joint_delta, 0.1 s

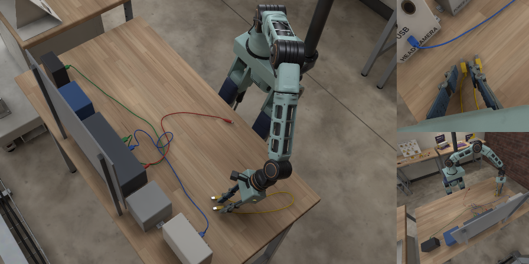R joints -53 59 -4 72 142 -50 -75, 551 398 40, 46 -26 -85, -49 -87 0, 29. Torso joints 406. Base. Camera 1011 785 1451, -34 -41 -85, -79 61 3

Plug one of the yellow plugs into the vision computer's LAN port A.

R500512500498495508508500 B500500500
